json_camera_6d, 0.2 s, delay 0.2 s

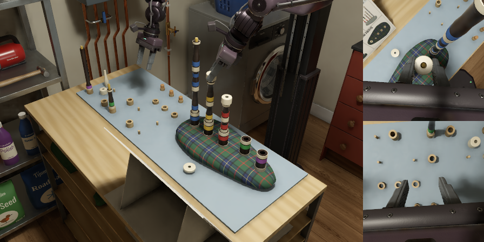R -155 -236 1494, -25 89 38, -67 -45 60, 56. L 97 -151 1171, -47 65 60, 20 -59 79, 30. Base. Camera 903, 0 -80 -60
{"right": {"position": [-0.155, -0.236, 1.494], "rotation": [-0.701, 0.102, -0.706, -0.667, -0.446, 0.597], "gripper": 0.056}, "left": {"position": [0.097, -0.151, 1.171], "rotation": [-0.861, -0.487, -0.147, 0.197, -0.586, 0.786], "gripper": 0.030}, "base": [0.000, 0.000, 0.000]}

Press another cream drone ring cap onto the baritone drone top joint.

{"right": {"position": [-0.155, -0.237, 1.494], "rotation": [-0.701, 0.102, -0.706, -0.667, -0.446, 0.597], "gripper": 0.056}, "left": {"position": [0.097, -0.143, 1.178], "rotation": [-0.861, -0.487, -0.148, 0.196, -0.587, 0.786], "gripper": 0.000}, "base": [0.000, 0.000, 0.000]}
